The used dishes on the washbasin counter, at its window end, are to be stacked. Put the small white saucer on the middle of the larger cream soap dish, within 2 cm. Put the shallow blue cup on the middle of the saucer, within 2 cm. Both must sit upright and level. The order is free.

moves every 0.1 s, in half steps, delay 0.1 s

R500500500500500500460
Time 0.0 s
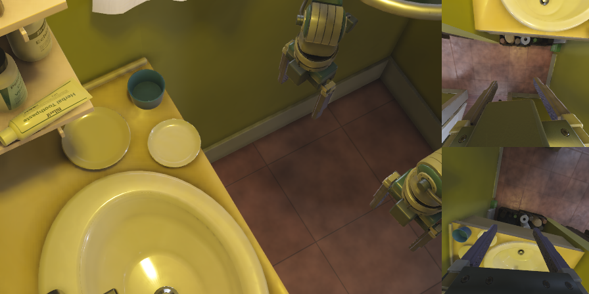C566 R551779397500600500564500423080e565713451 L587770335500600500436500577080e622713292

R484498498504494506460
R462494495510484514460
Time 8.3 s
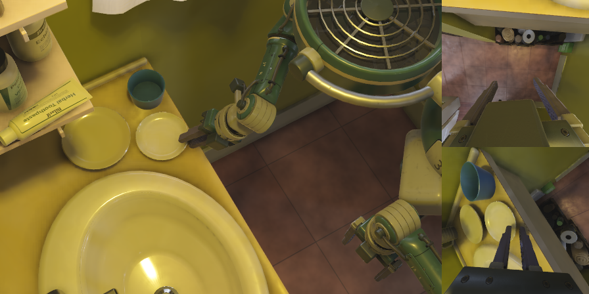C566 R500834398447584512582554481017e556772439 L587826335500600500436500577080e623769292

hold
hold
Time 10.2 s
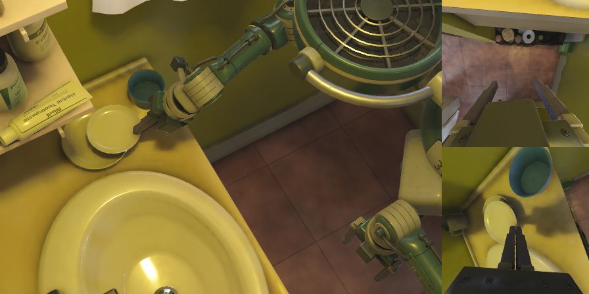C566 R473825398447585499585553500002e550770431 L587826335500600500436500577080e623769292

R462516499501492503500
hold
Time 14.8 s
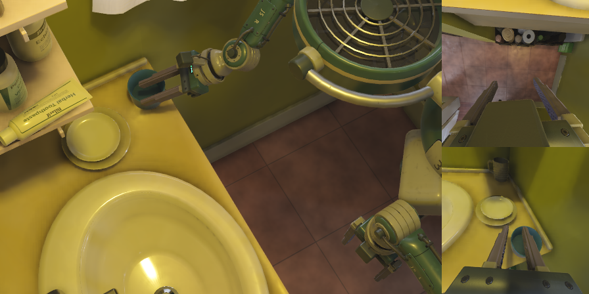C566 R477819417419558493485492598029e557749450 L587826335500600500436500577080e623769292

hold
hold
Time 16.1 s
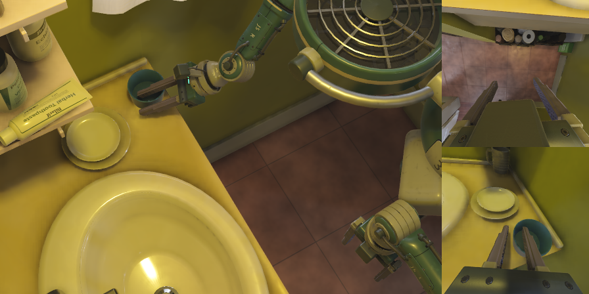C566 R475830417419559493485491599029e557758447 L587826335500600500436500577080e623769292

hold
hold
hold
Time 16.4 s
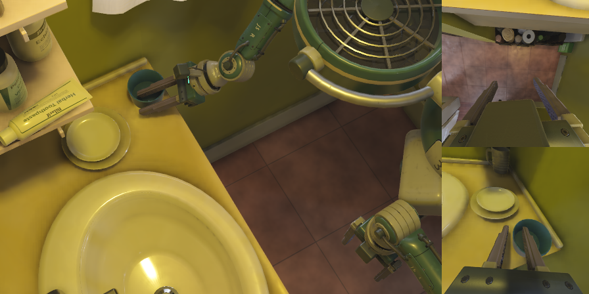C566 R475830417419559493485491599027e557758447 L587826335500600500436500577080e623769292

hold
hold
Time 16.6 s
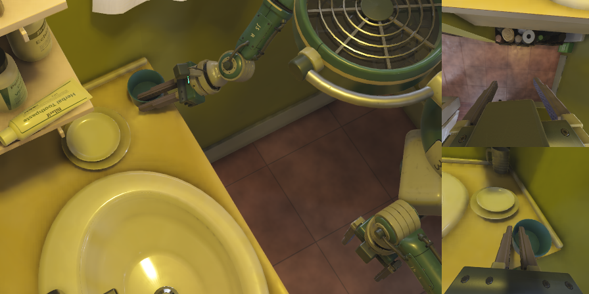C566 R475830417419558493485491599010e557758447 L587826335500600500436500577080e623769292

hold
hold
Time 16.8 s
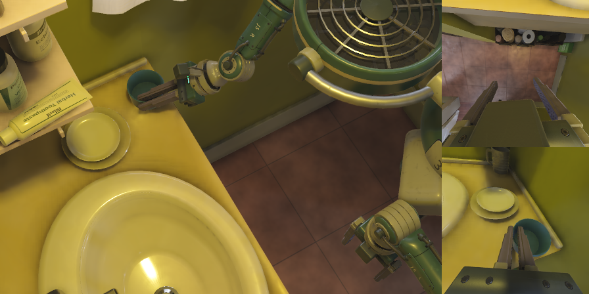C566 R475830417419559493485491598009e557758447 L587826335500600500436500577080e623769292

hold
R497472497
R491446490
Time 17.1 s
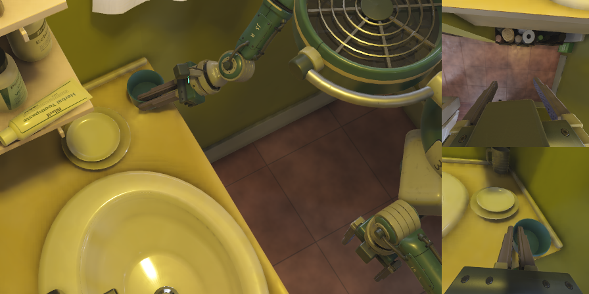C566 R475829417419559493485491599009e557758447 L587826335500600500436500577080e623769292

R468432470
R449444446
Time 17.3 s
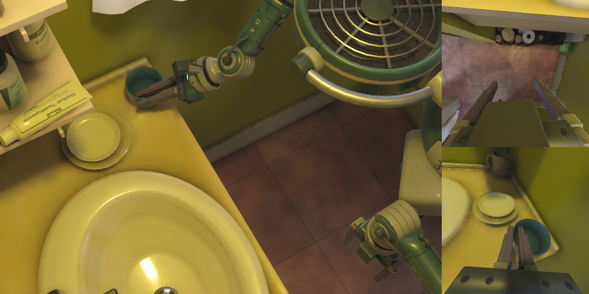C566 R474823416419559493485491599009e557755448 L587826335500600500436500577080e623769292

R429466424
R421484412
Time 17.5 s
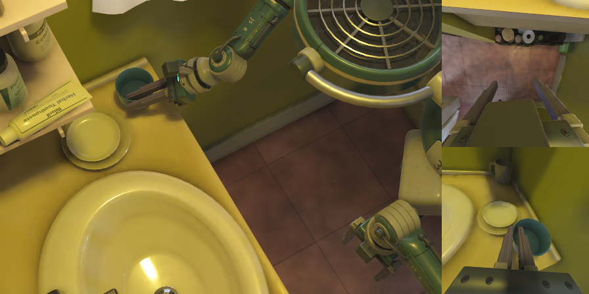C566 R469818410419559493485492599009e556756447 L587826335500600500436500577080e623769292

R419500410
R423506413
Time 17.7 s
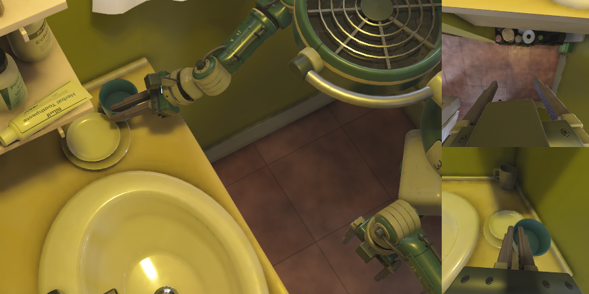C566 R461817402420559493485492599009e552762440 L587826335500600500436500577080e623769292

R436514429
R453518447
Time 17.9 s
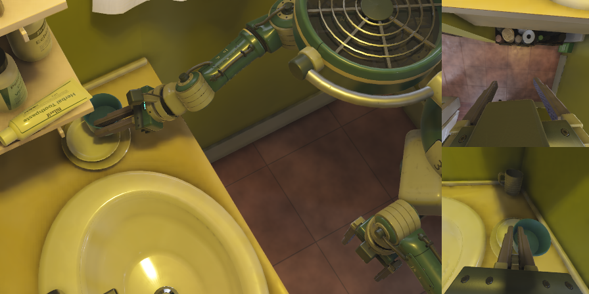C566 R454818394420559493485492599009e548768430 L587826335500600500436500577080e623769292

R476516472
R491508490
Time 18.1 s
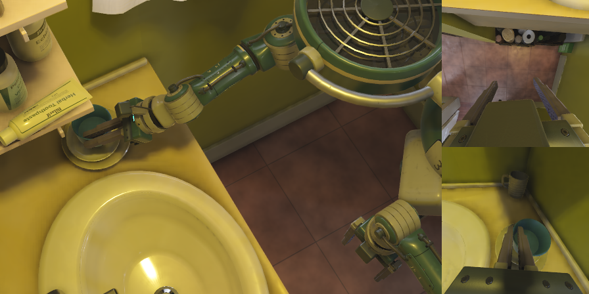C566 R450820389419559493485492599009e546770420 L587826335500600500436500577080e623769292

hold
hold
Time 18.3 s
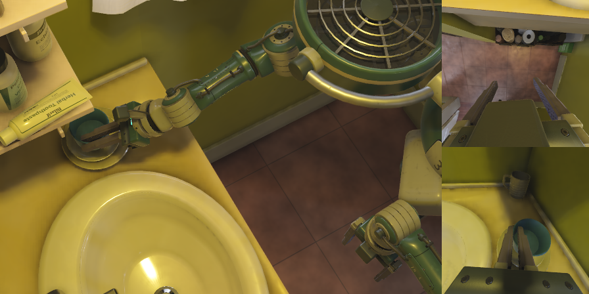C566 R449820388419559493485492599009e546770417 L587826335500600500436500577080e623769292

hold
R500502500
hold
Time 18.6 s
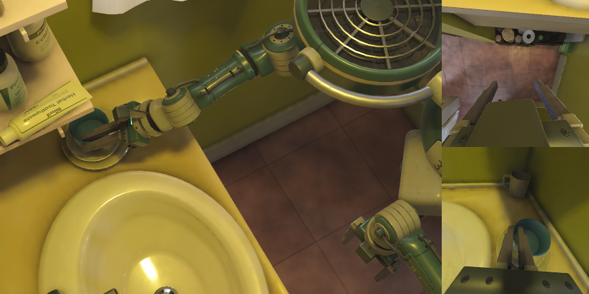C566 R449820389419559493485492599009e546770417 L587826335500600500436500577080e623769292

R499512502
R501520504
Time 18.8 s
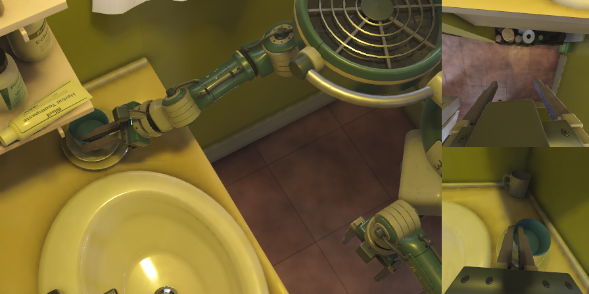C566 R449821389419559493485492599009e546770417 L587826335500600500436500577080e623769292

R501526504
R502524501500500500513
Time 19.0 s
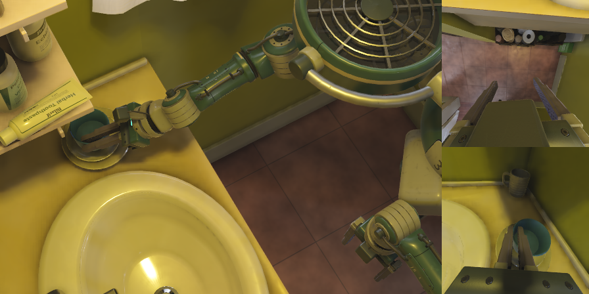C566 R449823389419558493485492599009e546771416 L587826335500600500436500577080e623769292

R500516500
hold
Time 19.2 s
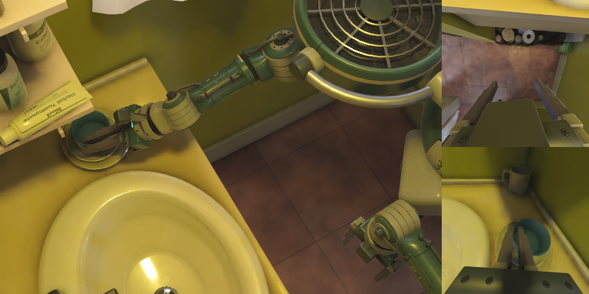C566 R449825389419558493485492599009e546772415 L587826335500600500436500577080e623769292

hold
hold
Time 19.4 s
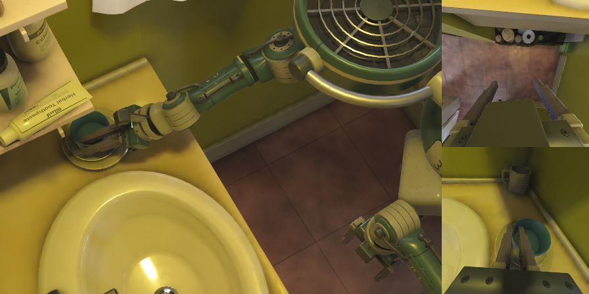C566 R449825389419558493485491599017e546772415 L587826335500600500436500577080e623769292

hold
hold
hold
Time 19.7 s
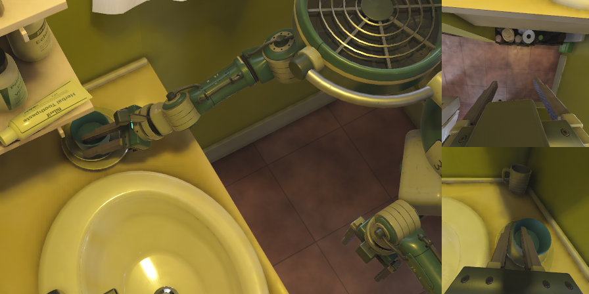C566 R449825389419559493485491599022e546772415 L587826335500600500436500577080e623769292

R503476499
R508452501500500500540
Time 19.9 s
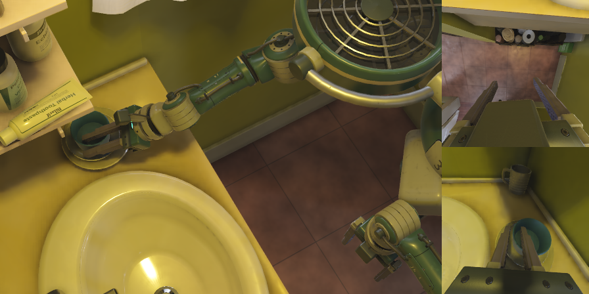C566 R449825389419559493485491599022e546772415 L587826335500600500436500577080e623769292

R523440506500500500540
R543446509500500500540
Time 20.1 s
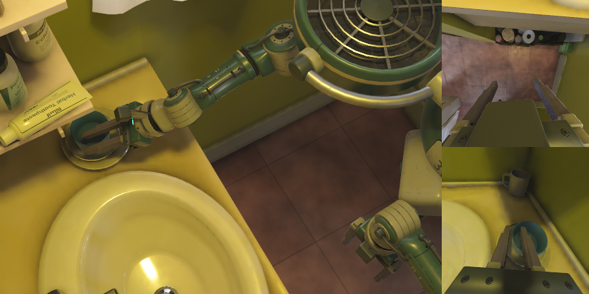C566 R450820389419558493485492599022e546771418 L587826335500600500436500577080e623769292

R573458511500500500540
R595468514500500500540
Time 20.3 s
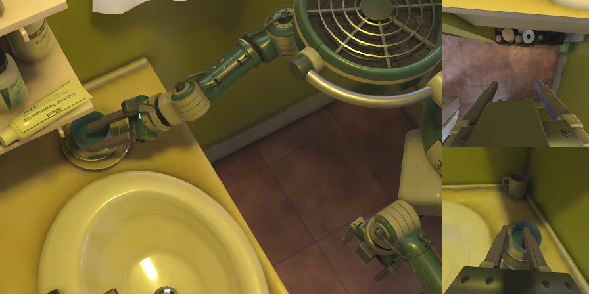C566 R455815390419558493485492599039e547768425 L587826335500600500436500577080e623769292

R605476516500500500537
R603482515
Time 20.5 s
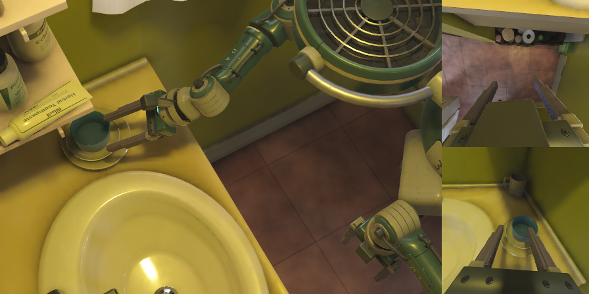C566 R465812391419558493485491599057e549766433 L587826335500600500436500577080e623769292

R583486512
R564490510
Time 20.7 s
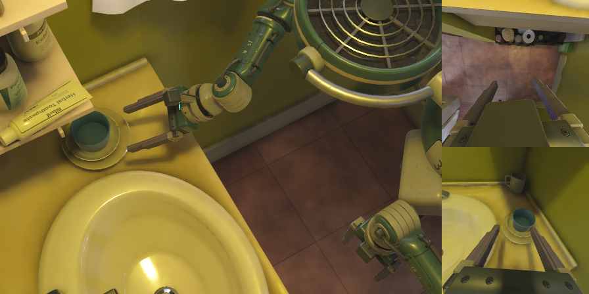C566 R474810393419558493485492599075e552761440 L587826335500600500436500577080e623769292

R534494506
R514500503
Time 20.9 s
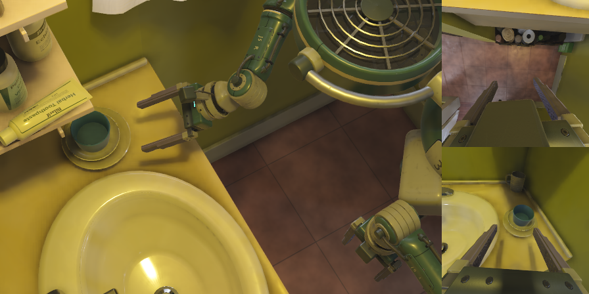C566 R479809394419558493485492599080e554758444 L587826335500600500436500577080e623769292

hold
hold
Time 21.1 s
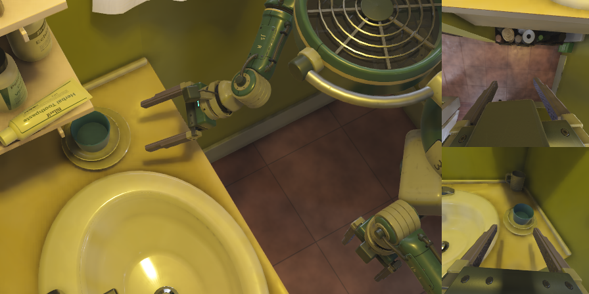C566 R480809394419558493485492599080e554757445 L587826335500600500436500577080e623769292

R500500500
hold
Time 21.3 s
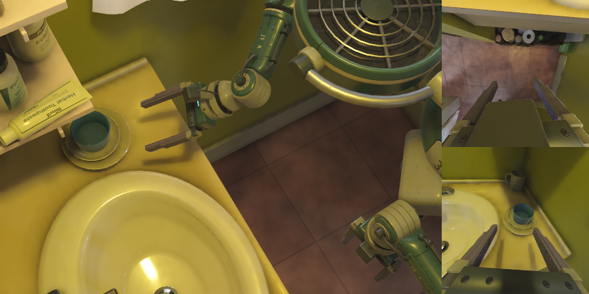C566 R480809394419558493485492599080e554757445 L587826335500600500436500577080e623769292

hold
hold
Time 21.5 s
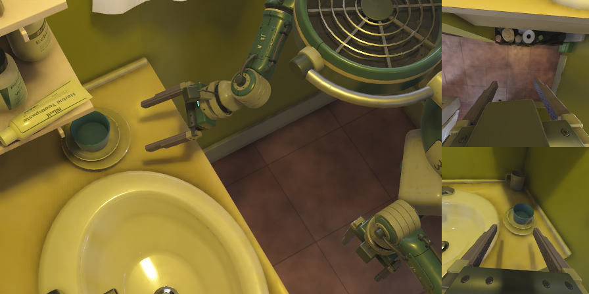C566 R480809394419558493485492599080e554757445 L587826335500600500436500577080e623769292

hold
hold
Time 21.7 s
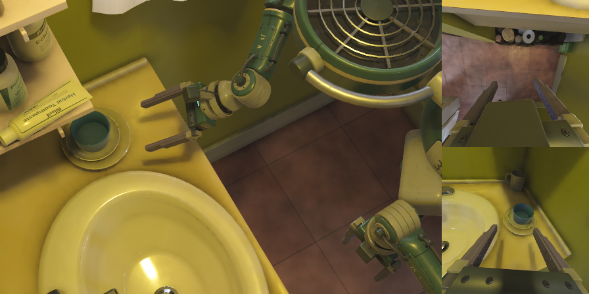C566 R480809394419558493485492599080e554757445 L587826335500600500436500577080e623769292

done
